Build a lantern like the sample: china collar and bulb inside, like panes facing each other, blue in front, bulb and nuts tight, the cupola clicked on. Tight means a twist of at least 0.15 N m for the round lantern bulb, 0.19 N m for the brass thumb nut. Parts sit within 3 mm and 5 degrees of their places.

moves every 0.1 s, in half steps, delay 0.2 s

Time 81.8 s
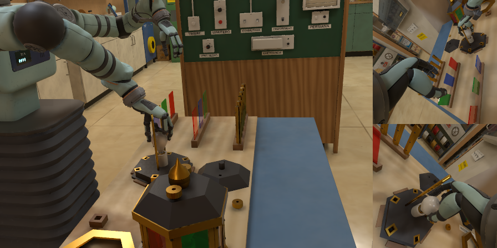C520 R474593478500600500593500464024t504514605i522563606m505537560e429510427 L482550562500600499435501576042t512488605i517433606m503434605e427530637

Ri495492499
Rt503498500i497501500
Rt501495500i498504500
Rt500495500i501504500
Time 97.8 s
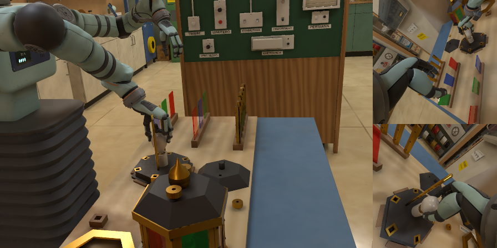C520 R474593478500600500593500464028t513511605i513566605m505537560e430510427 L482550562500600499435501576042t512488605i517433606m503434605e427530637

Rt488500500i512499500
Rt483504500i516495500
Rt485506499i515494500
Rt492508500i507493500
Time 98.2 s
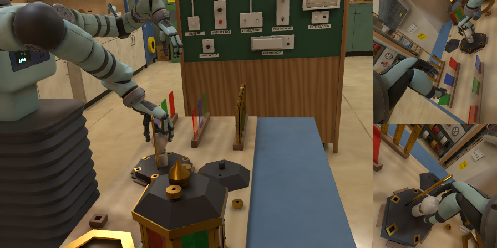C520 R474593478500600500593500464032t505508605i521568605m505537560e430510427 L482550562500600499435501576042t512488605i517433606m503434605e427530637

Rt501510500i500491499
Rt505511501i495490499
Rt507508501i495492499
Rt507505501
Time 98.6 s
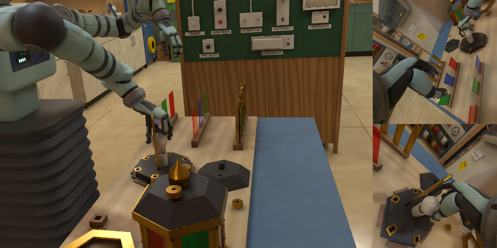C520 R474593478500600500593500464019t495517605i530560605m505537560e430510427 L482550562500600499435501576042t512488605i517433606m503434605e427530637

Rt508505500i495494499
Rt509504500i493495499
Rt510504499i491495498
Rt511504499i491495498
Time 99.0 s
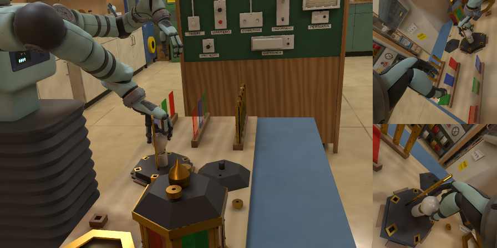C520 R474593478500600500593500464019t498517605i528560606m505537560e430510427 L482550562500600499435501576042t512488605i517433606m503434605e427530637

Rt512505499i491494498
Rt513506500i492494499
Ri493493499
Rt508498500i494500500
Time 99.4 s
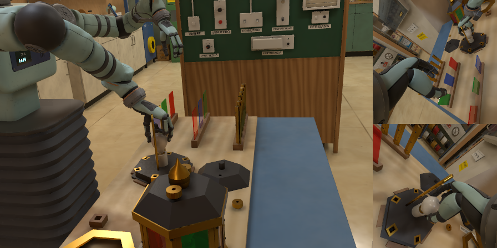C520 R475593478500600500593500464025t504514604i519564605m505537560e430510427 L482550562500600499435501576042t512488605i517433606m503434605e427530637

Rt506496500i496502500
Rt505494500i498504500
Rt499496500i502503500
Rt491499500i509501500
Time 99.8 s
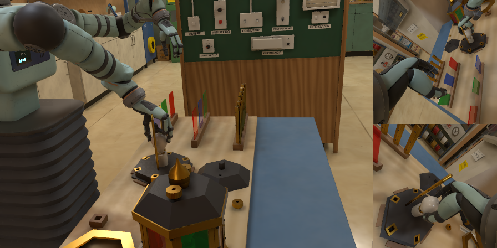C520 R474593478500600500593500464029t512510605i512567605m505537560e429510427 L482550562500600499435501576042t512488605i517433606m503434605e427530637

R498498498t484503500i515497500
Rt483506500i516494500
Rt490508500i511493500
Rt498509500i503492499
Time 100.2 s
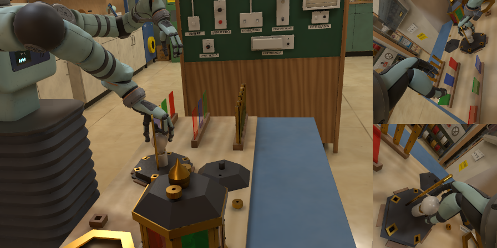C520 R474593478500600500593500464031t501509605i524568606m505537560e430510427 L482550562500600499435501576042t512488605i517433606m503434605e427530637

Rt504511501i497490499
Rt506510501i495490499
Rt507506500i495493499
Rt507505500i494494499
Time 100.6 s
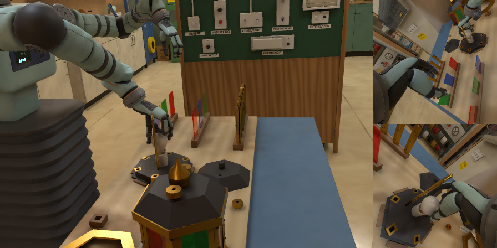C520 R474593478500600500593500464018t496518605i530559605m505537560e430510427 L482550562500600499435501576042t512488605i517433606m503434605e427530637

Rt508504500i493495499
Rt510504500i492495499
Rt512504500i492495499
Rt513504500i491495499
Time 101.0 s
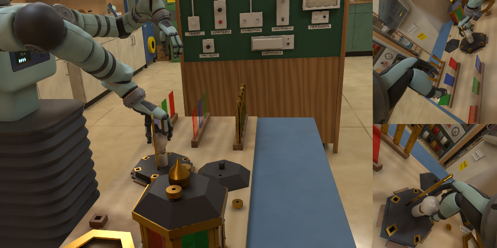C520 R474593478500600500593500464019t497517604i527561606m505537560e430510427 L482550562500600499435501576042t512488605i517433606m503434605e427530637

Rt514504500i491494498
Rt514505500i491493499
Rt513506500
Rt508505500i497494499
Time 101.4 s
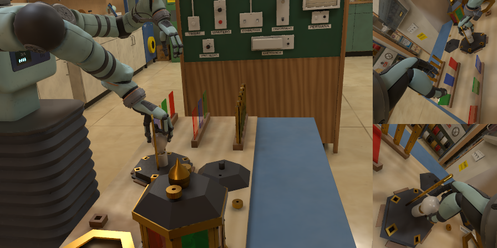C520 R474593478500600500593500464025t503514604i518564606m505537560e429510427 L482550562500600499435501576042t512488605i517433606m503434605e427530637

Rt505499500i498500499
Rt504494500i498504499
hold
hold
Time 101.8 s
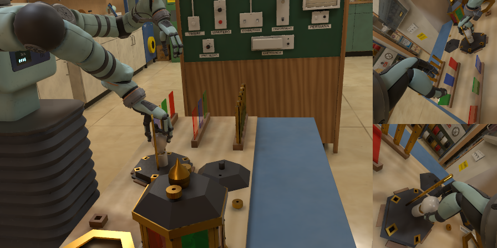C520 R474593478500600500593500464028t511512605i513567605m505537560e429510427 L482550562500600499435501576042t512488605i517433606m503434605e427530637

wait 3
Rt500501500i500501500m500500501
Rm500499503
hold
R498498498500496500500t500499500i501502501
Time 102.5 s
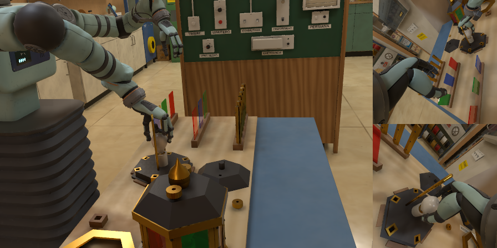C520 R474593478500600500593500464034t513508605i512570605m505537560e430510427 L482550562500600499435501576042t512488605i517433606m503434605e427530637

R498498498500490500500
R498498498500482500500
R498498498500474500500
R498498498500472500500
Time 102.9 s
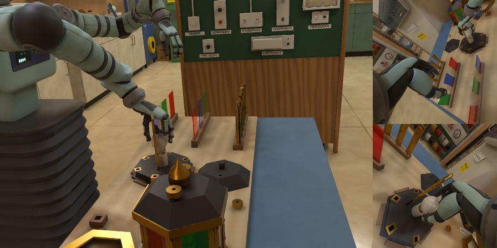C520 R474593478500600500595500469034t513507605i513572606m505536562e429510426 L482550562500600499435501576042t512488605i517433606m503434605e427530637

R498500498502472500500
R498500498502474500500
R497498496500478500500
R498498498500486500500
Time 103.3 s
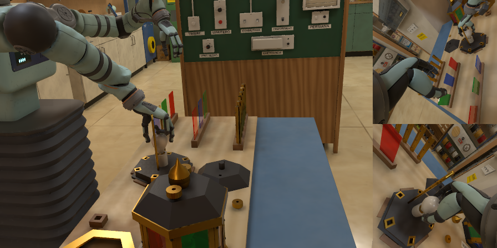C520 R474594478500600500599500489035t513507605i513572606m505536562e427510422 L482550562500600499435501576042t512488605i517433606m503434605e427530637

Rm500501500
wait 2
Rt500504500i500498500m500500501
hold
R498498498500498500500t500504500
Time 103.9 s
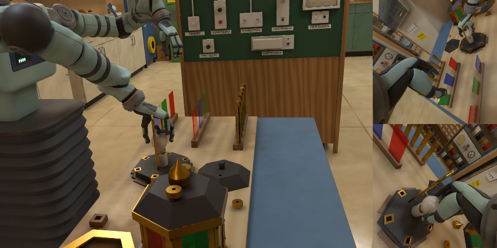C520 R474594478500600500600500497035t513507605i513572606m505537562e426510420 L482550562500600499435501576042t512488605i517433606m503434605e427530637

Rt500504500i500497500
Rt500504500
Rt500499500i500497500
Ri500496500
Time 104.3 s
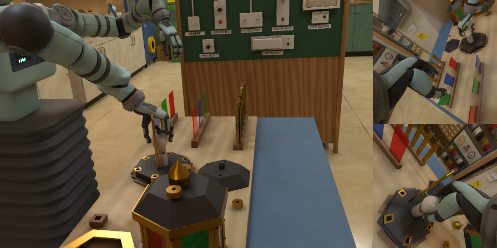C520 R474594478500600500600500498029t513511605i513569606m505537562e426510420 L482550562500600499435501576042t512488605i517433606m503434605e427530637

Ri500496500
Rt500501500i500498500
Rt500508499i500492498m500500499
Rt500515498i501486497m500500497
Rt501518497i502482496
Rm500500497
Rm500500497
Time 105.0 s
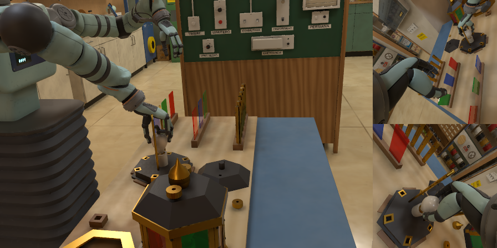C520 R475594478500600500600500498026t513512604i513565605m505537560e426510420 L482550562500600499435501576042t512488605i517433606m503434605e427530637

Rt501511498i501488498
Rt500508499i500491499m500500497
hold
R498498498500504500500m500500498
R498498498500512500500m500500498
R498498498500518500500
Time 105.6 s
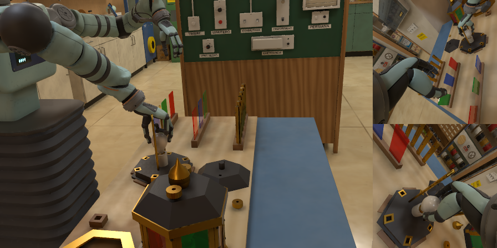C520 R474594478500600500600500498027t513512604i513565605m505537556e426510420 L482550562500600499435501576042t512488605i517433606m503434605e427530637

R498498498500522500500
R498498498500524500500t502510499i501489498m500501499
R498498498500526500500t504512499i501487498
R498496498500526500500t505514498i501486497
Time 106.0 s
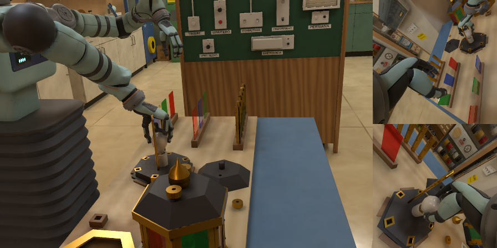C520 R474594478500600500599500486026t511512604i513565605m505537554e427510422 L482550562500600499435501576042t512488605i517433606m503434605e427530637

R496496499500526500500t507516498i501484497
R496498499500526500500t508518497i501483496
R496498499500528500500t509519497i500482496e513494526
R496496499500528500500e514484532
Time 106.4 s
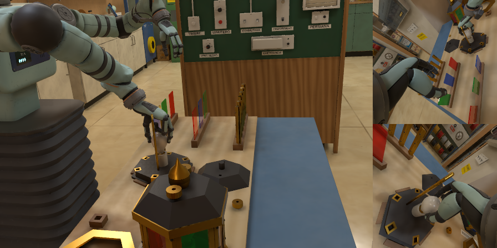C520 R475594478500600500595500468026t509513604i514564605m505538553e429510426 L482550562500600499435501576042t512488605i517433606m503434605e427530637

R496496501500526500500e514480536
R498496498500528500500
R496496499500528500500t512518497
R495496497500528500500t514518497i499482496
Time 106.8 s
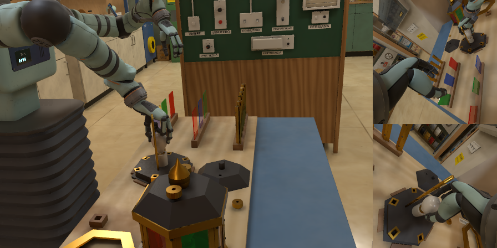C520 R475594478500600500587500451025t507514604i515564605m505538553e432507432 L482550562500600499435501576042t512488605i517433606m503434605e427530637

R496496499500528500500
R498496502500528500500t516518497
R499498504500528500500
R501496504500526500500
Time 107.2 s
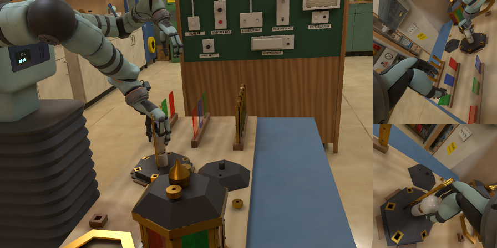C520 R474594477500600500576501435025t506514604i514564605m505538553e433508436 L482550562500600499435501576042t512488605i517433606m503434605e427530637

R503496506500522500500
R503496506500516500500
R503496506
hold
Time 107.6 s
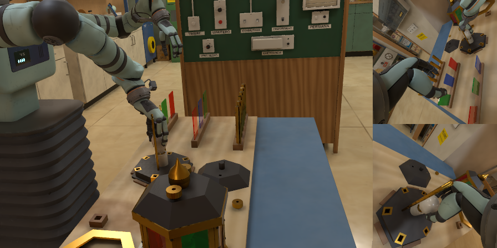C520 R474594477499600500563501422024t506515604i513563605m505538553e434509439 L481550562500600499435501576042t512488605i517433606m503434605e427530637

R503496508500502498500
hold
hold
R500498502500500500500
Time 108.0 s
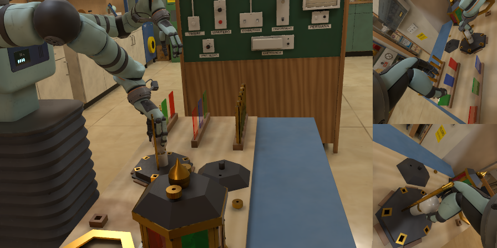C520 R474594477499600500560500420023t506515604i512563605m505538553e434509440 L481550562500600499435501576042t512488605i517433606m503434605e427530637

hold
hold
hold
Rt511512498i501489498
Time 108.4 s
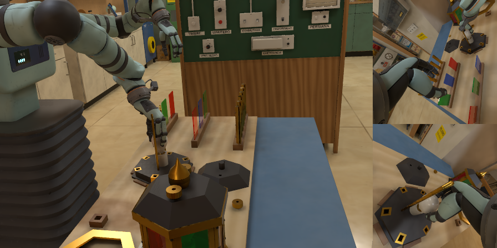C520 R473594477499600499561500421023t507515604i512563605m505538553e434509440 L481550562500600499435501576042t512488605i517433606m503434605e427530637

Rt503503500i500497500
Rt500499500i500501500
Rt501498500i500501500
Rt502498500i500501500
Rt502498500i501501500
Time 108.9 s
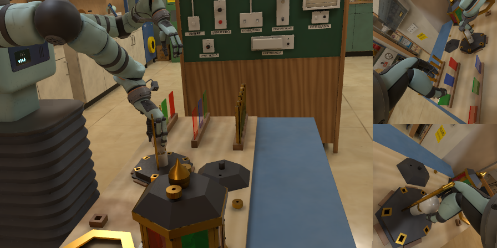C520 R474594477499600500561500420025t505514604i512565605m505538553e434509440 L482550562500600499435501576042t512488605i517433606m503434605e427530637

Rt502494500i500505500m500499502
Rt505488500i501512500m500499505
Rt505491501i501509500
Rt504496501m500500505
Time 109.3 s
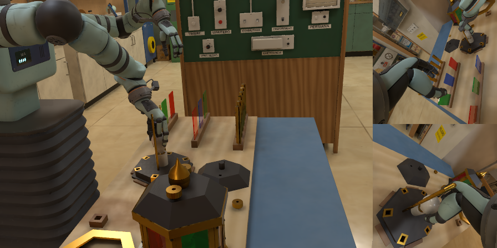C520 R474594478499600500560500420031t508509604i512569605m505537554e435509440 L482550562500600499435501576042t512488605i517433606m503434605e427530637

Rt502500500m500500505
Ri500499500
R498492498
R500474500
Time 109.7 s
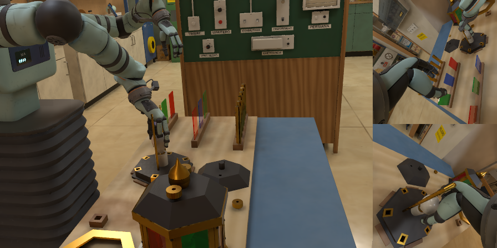C520 R474594478499600500560500420041t512503605i513576605m505537561e435509440 L482550562500600499435501576042t512488605i517433606m503434605e427530637

R501454504
R500442502
R498434500
R498424498
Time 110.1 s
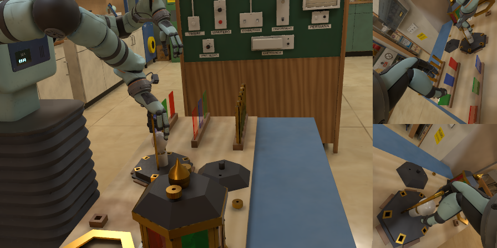C520 R474587478499600500560500420041t513503604i513575605m505537562e434505440 L482550562500600499435501576042t512488605i517433606m503434605e427530637

R498416498
R498408498500502500500
R498406498e481446493
R498408498500500500500e480454491
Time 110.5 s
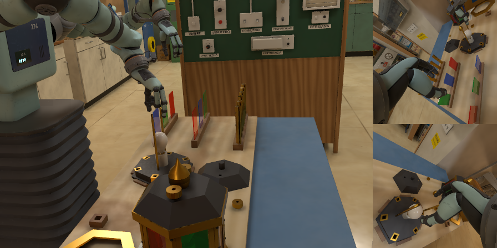C520 R474571478500600500560500420041t513503604i513575605m505537562e432494438 L482550562500600499435501576042t512488605i517433606m503434605e427530637

R498416498e481458495
R498436498e484464501
R498458498
R500478498
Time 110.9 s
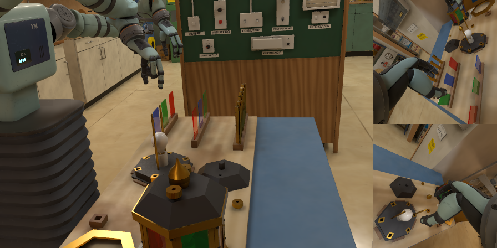C520 R474552478500600500560500420041t513503604i513575605m505537562e427482436 L482550562500600499435501576042t512488605i517433606m503434605e427530637

hold
R498498498
hold
hold
hold
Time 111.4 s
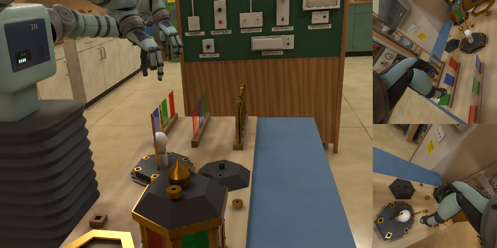C520 R475548478500600500560500420041t513503604i513575605m505537562e425479436 L482550562500600499435501576042t512488605i517433606m503434605e427530637

hold
R495498497
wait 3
B501496500
B505485499
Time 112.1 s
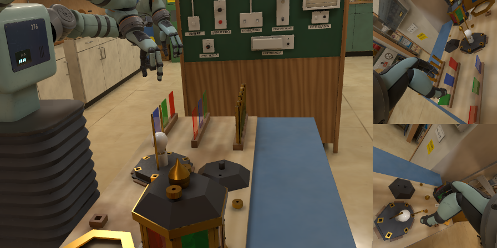C520 R474549478500600500560500420041t513503604i513575605m505537562e425479436 L482550562500600499435501576042t512488605i517433606m503434605e427530637

B509471498
B513459498
B516450497
B518445497
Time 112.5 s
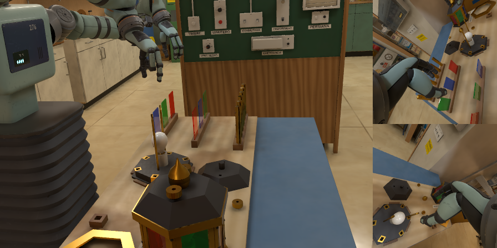C520 R475548470500600499560500420041t513503604i513575605m505537562e425479428 L483550554500600498435501576042t512488605i517433606m503434605e429530629

B518446497
B516451497
B513460498
L494498513500500500500 B509471499
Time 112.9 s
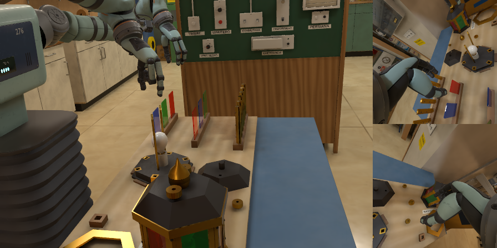C520 R478549442500600501559501419041t513503604i513575605m505537562e428479404 L486550525500600500436500577042t512488605i517433606m503434605e432530605

L496498511 B505485499
hold
hold
hold
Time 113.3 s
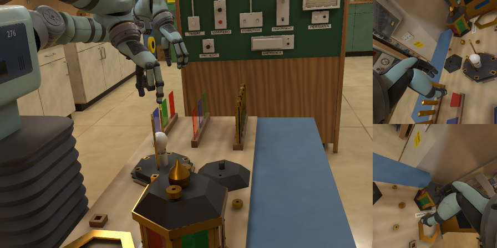C520 R479549431500600501559501419041t513503604i513575605m505537562e429478391 L487549514500600500436500577042t512488605i517433606m503434605e434530592

hold
hold
hold
hold
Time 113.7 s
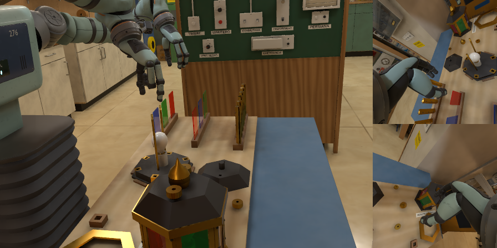C520 R479548433500600500559500419041t513503604i513575605m505537562e429479391 L487550517500600499436500577042t512488605i517433606m503434605e434530591

hold
hold
R484498483500496500500
R472498459500490500500
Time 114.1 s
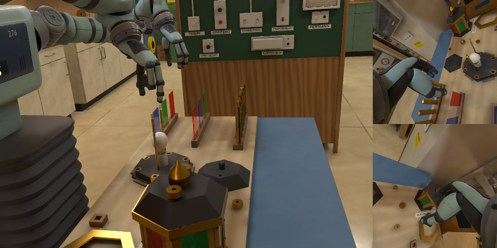C520 R479549432500600500559500419041t513503604i513575605m505537562e429479391 L487550516500600500436500577042t512488605i517433606m503434605e434530591

R461498442500480500500
R455500437500472500500
R459500443500468500500
R467498453500466500500
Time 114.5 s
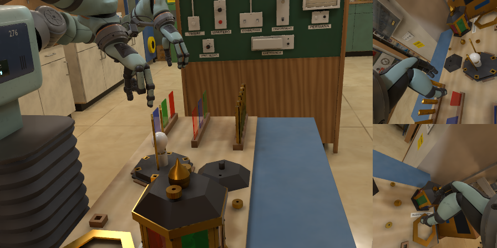C520 R473549423500600500568500426041t513503604i513575605m505537562e424477382 L487550516500600500436500577042t512488605i517433606m503434605e434530591

R472498461500466500500
R473498464500466502500
R476498468500464502500
R478498470500464500500
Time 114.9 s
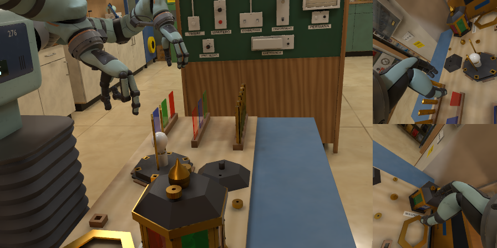C520 R466549413500600500584500446041t513503604i513575605m505537562e412478367 L487550516500600500436500577042t512488605i517433606m503434605e434530591

R478498472500466500500
R478498472500466500500
R481498473500466500500
R481498477500466500500
